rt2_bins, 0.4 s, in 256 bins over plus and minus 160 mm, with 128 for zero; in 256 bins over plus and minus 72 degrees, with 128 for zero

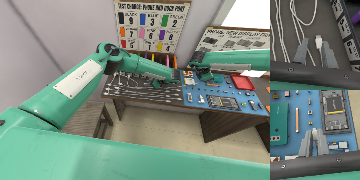R 624 -392 129, 5 -70 -71, -100 -6 -1, 11. L 629 -10 39, 25 66 -71, 93 -36 0, 28. Base. Camera 129 8 632, 58 8 -81, 14 -99 0

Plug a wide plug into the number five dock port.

0 128 129 128 128 128 128 255 140 133 115 127 128 129 191 128 128 128
